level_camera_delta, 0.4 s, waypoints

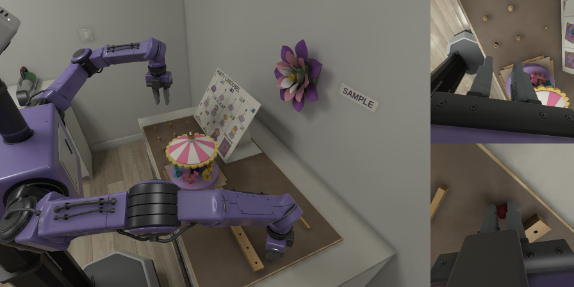R 169 730 374, 0 100 0, -28 0 -96, 17. L -225 501 912, 0 100 0, 99 0 -11, 30. Camera 755, 0 63 78, 100 1 0

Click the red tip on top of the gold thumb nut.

R495469507500499500483 L500500500
